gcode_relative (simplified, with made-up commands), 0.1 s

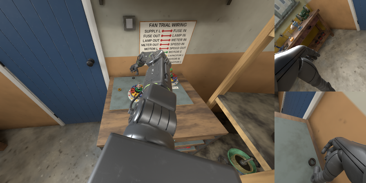R 295 -801 923, 1 4 -100, 88 -48 -1, 22, tips 13 15 90, 13 64 91, 6 36 62, -9 33 55, -18 33 50. L 504 262 1066, 0 0 -100, -100 0 0, 81, tips 13 10 103, 18 -89 104, 3 -90 105, -11 -90 102, -24 -88 86. Base. Head -75 43. Camera 74 -82 1405, 19 -71 -68, -97 -26 0

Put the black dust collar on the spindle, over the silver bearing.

T1 G91 G1 X1.1 Y-1.3 Z-5.1 A0.2 B0.3 C-0.3 S22.4
